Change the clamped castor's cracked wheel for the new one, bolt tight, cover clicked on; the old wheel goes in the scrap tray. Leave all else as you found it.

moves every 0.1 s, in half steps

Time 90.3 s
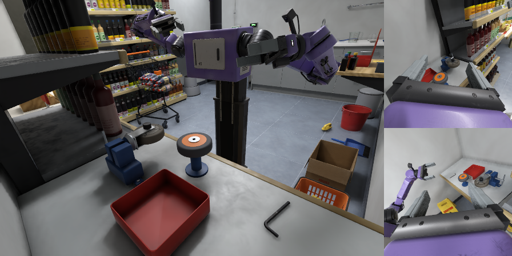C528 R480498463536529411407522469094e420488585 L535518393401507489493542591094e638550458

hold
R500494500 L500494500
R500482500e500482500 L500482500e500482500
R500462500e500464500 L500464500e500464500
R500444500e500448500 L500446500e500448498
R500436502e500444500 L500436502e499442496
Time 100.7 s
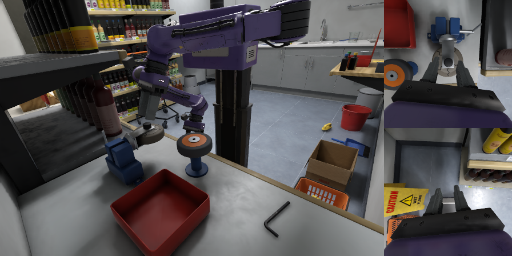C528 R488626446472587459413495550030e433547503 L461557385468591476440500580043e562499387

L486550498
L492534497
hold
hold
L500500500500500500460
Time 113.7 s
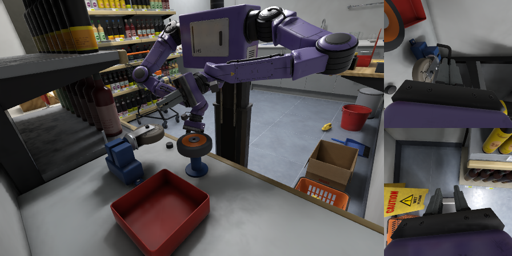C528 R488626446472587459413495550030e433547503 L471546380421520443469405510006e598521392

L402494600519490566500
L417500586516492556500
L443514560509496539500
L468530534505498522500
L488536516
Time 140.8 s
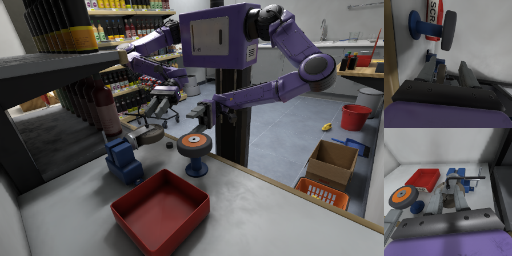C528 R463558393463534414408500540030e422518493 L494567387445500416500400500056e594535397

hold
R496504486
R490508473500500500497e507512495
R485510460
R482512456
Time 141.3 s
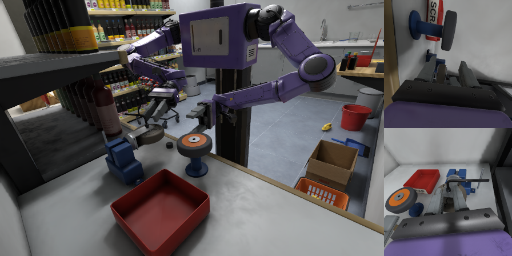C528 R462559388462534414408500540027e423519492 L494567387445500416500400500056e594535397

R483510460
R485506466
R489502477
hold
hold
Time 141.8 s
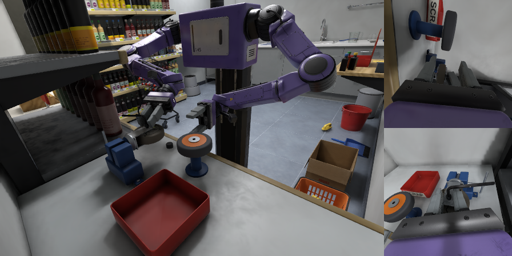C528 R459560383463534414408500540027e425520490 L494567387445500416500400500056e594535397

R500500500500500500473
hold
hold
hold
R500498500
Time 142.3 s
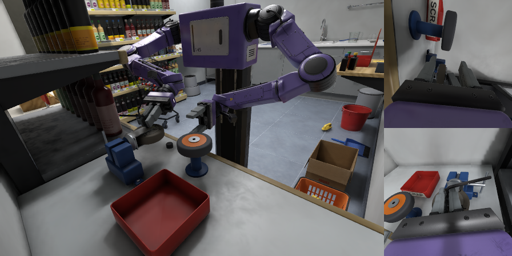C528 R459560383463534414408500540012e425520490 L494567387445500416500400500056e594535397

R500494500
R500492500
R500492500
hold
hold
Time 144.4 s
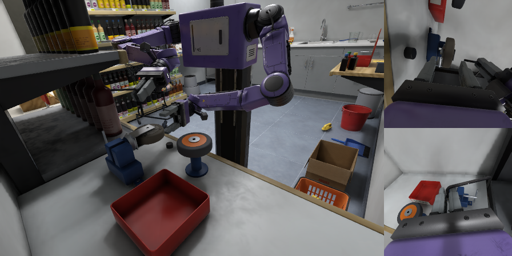C528 R457539385463534414408500540012e420509493 L470570401448500414500400500056e568549406

R493486507
L500500502
hold
hold
hold
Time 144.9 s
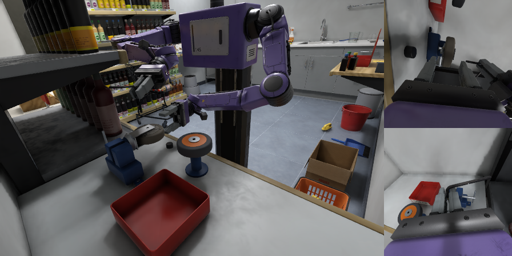C528 R456538386463534414408500540012e419508494 L470570401448500415500400500056e568549406

L492500487500500500496
L484498472500500500492
L474498459
L472498453
L472498455
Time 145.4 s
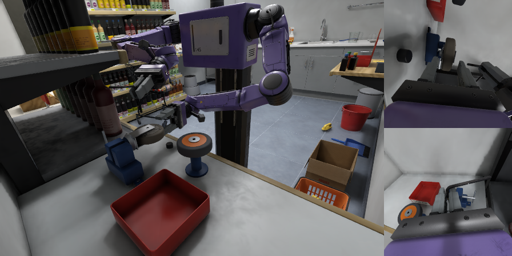C528 R456538386463534414408500540012e419508494 L467570397448500415500400500048e567547404

L477498463
L485498476
L494500487
hold
L500500498500500502460
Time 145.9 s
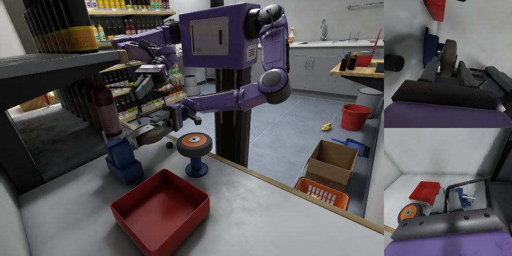C528 R456538386463534414408500540012e419508494 L464570391448500415500400500048e565545403

L500500500500500502460
L500500500500500500460
L500498500500500500490
L503498504500500500490
L517498518500500500490e513510504
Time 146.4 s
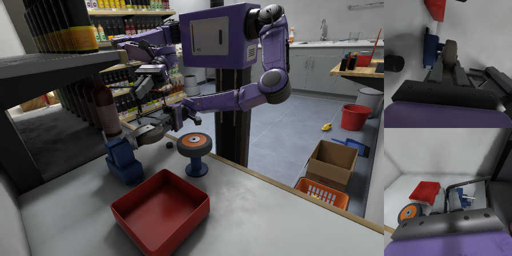C528 R456538386463534414408500540012e419508494 L464570390448500415500400500027e565545403

L533498534
L549498552
L559498563
L559498561
L552500554
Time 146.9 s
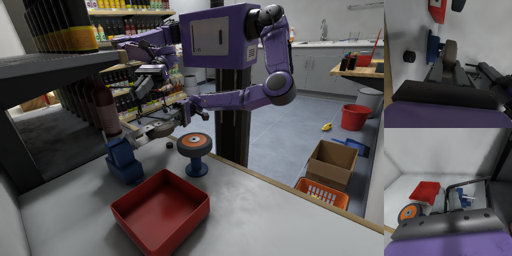C528 R456538386463534414408500540012e419508494 L473570400448501415500400499027e571548404

L533500534
L518500518
hold
hold
hold
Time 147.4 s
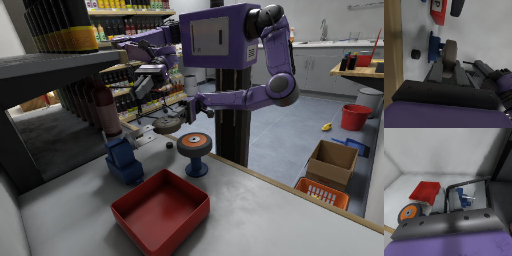C528 R456538386463534414408500540012e419508494 L477570404448500415500400500027e573549405

L509482495500500500500
L518464483502498500500e524488487
L529440464506496499500e541472474
L537424445512494496500
L535416417519492493500
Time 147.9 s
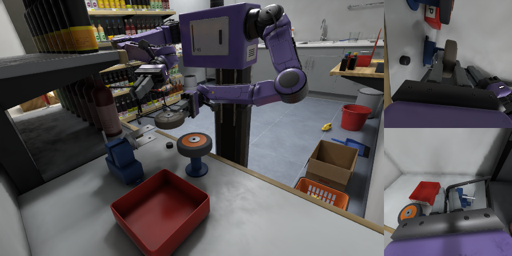C528 R456538386463534414408500540012e419508494 L482561398450505414498400495027e578545402

L530416395525490491500
L522422376531488490500
L515430367535486487500
L506446360541482487500e520438469
L495460355544480484500e499454478
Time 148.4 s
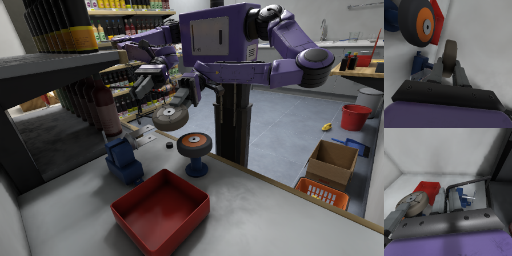C528 R456538386463534414408500540012e419508494 L485547372460530413491405471027e586530393

L485478355548478483500
L476490352550476483500
L471500355552474481500
L469502357552476481500
L471504371548478483500
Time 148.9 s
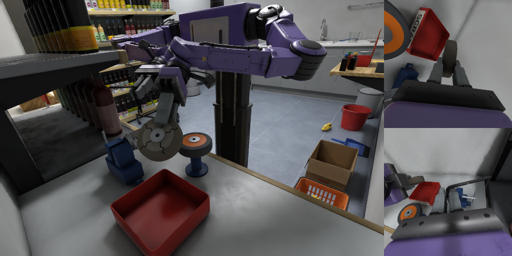C528 R456538386462534414408500540012e419508494 L480546342480563425488422438027e576524390

L475504386542480484500
L480502412535484487500
L485502433525488491500
L491502461515492494500
hold
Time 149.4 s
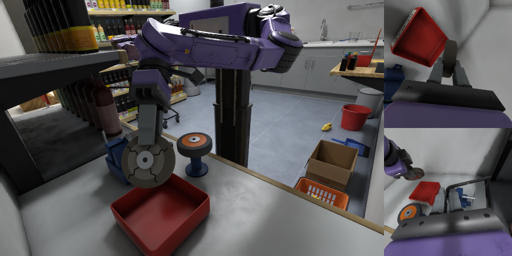C528 R456538386463534414408500540012e419508494 L477546327491578439490438422027e560517390

hold
hold
hold
hold
L499516496
L499538490
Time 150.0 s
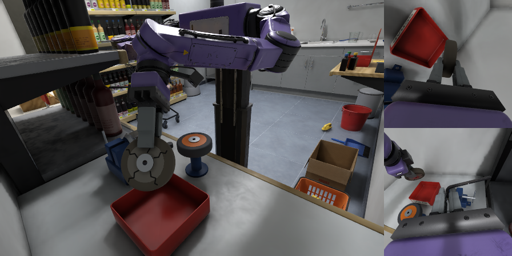C528 R456538386463534414408500540012e419508494 L477548326492579439490438422027e559517390

L499568480
L498590472
L498600470
L498600472
L499586478
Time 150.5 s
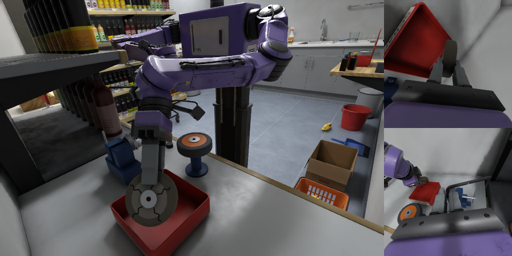C528 R456538386463534414408500540012e419508494 L477564321492579439490439422027e555523393

L498568486e482530518
L499550492
L500540498500500500520
L500528502
L501520506500500500540
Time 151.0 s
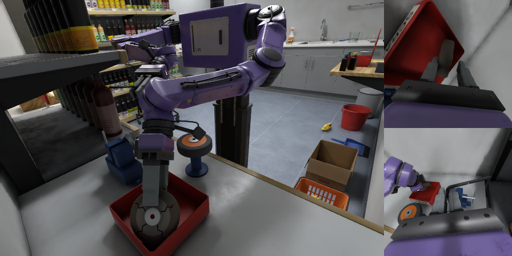C528 R456538386463534414408500540012e419508494 L476575319492579439490439422061e553527396

L503516508502500500523
L503516506504500499518
L503520506506500499500
L501524506510500499507
L501530506510500499500
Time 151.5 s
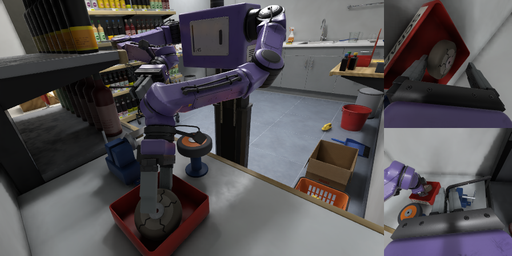C528 R456538386463534414408500540012e419508494 L477579320493581441490441420094e552528396

L501532506512500498500
L502528512514500498500
L502518518516500498500
L502510516
hold
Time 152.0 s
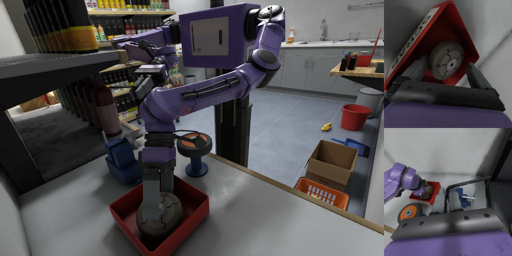C528 R456538386463534414408500540012e419508494 L477584323494586449489449415094e550528397

hold
hold
hold
L501476504
L501452506
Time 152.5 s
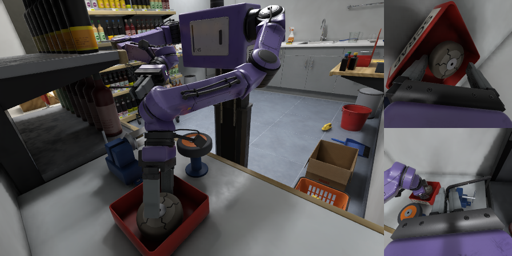C528 R456538386463534414408500540012e419508494 L477582323494586450489450414094e550528397

L501416510
L504390514
L509366523498502500500
L515358536494502501489
L534378562482504504500e587480470
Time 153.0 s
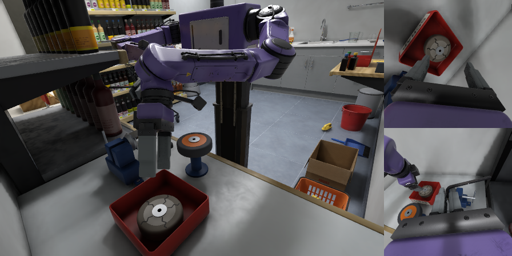C528 R456538386463534414408500540012e419508494 L478559327493585448489447416083e557521392

L554410588473508508487e618504478
L573442611463510511500
L583460624457510512490
L586472634453512514500
L585478636451512515494
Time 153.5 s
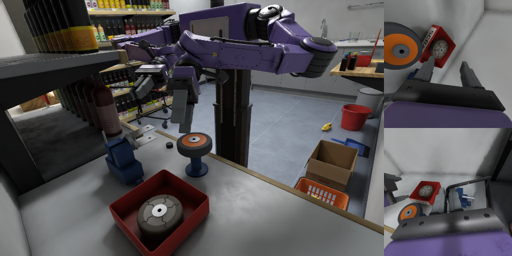C528 R456538386463534414408500540012e419508494 L493547349482567428488425434057e583522389

L577496637446512515500
L567516636440512516500
L550546633436514517500e548540528
L534570623432514519500e521564534
L517588597436514519500e501576536
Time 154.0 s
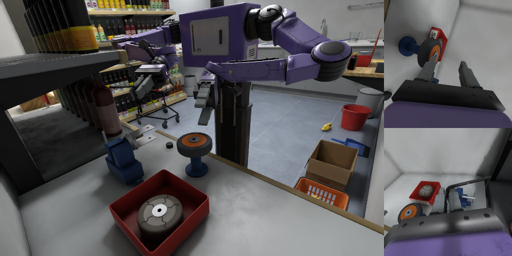C528 R456538386463534414408500540012e419508494 L504554374470528409493404472057e597527394

L505596568440512518500
L497588537453510512500
L496572515467508508500
L496546503480506505500
hold
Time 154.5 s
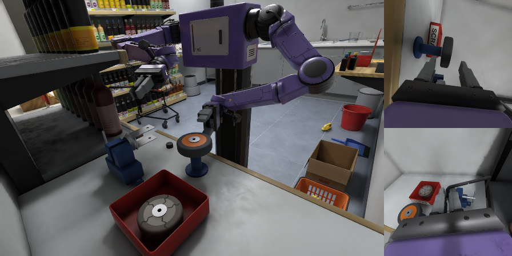C528 R456538386463534414408500540012e419508494 L503569380464500407500400500057e594538399

hold
hold
hold
L496502486500500500496
L490502471502500500492
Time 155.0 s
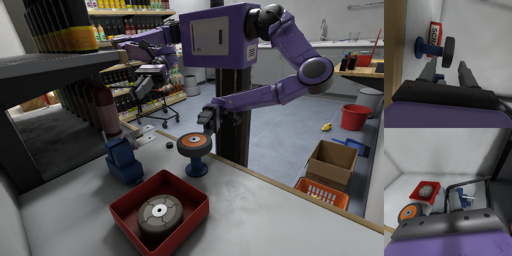C528 R456538386463534414408500540012e419508494 L503570379464500407500400500049e594538399

L486502457
L482502452
L484502456
L485500464
L491500475
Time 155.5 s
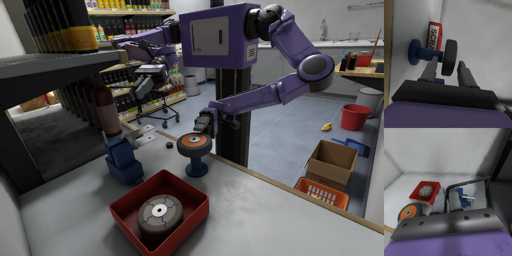C528 R456538386463534414408500540012e419508494 L500570371464500407500400500049e592536397

hold
hold
L500498500500500500460
L500498500500500500460
L500498500500500500462
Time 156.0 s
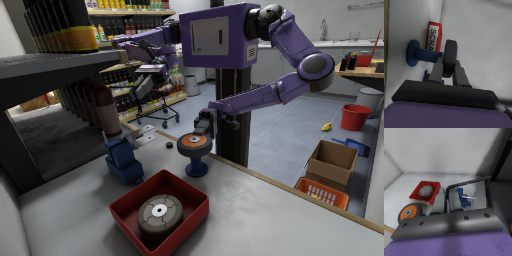C528 R456538386463534414408500540012e419508494 L499570370464500407500400500027e592535397

hold
hold
L500488500
L500476500
L500466500e510494499
L500466502
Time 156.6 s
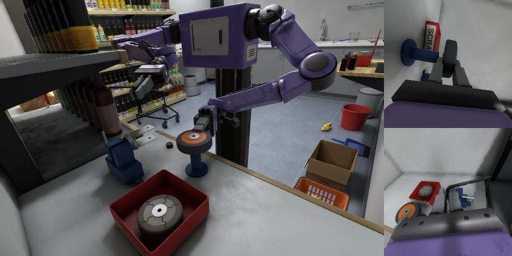C528 R456538386463534414408500540012e419508494 L499566369464501407500400499027e593534396

L500476502
hold
hold
hold
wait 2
L493502521498502500500
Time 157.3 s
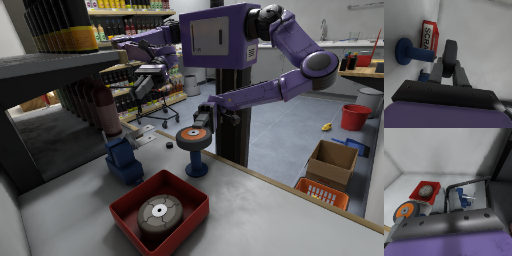C528 R456538386463534414408500540012e419508494 L499564370464501407500400499027e594534396

L484506545498506500500
L470512577498512500500
L459514602498516502500
L452518621498518502500
L444518628498518500500e448558533
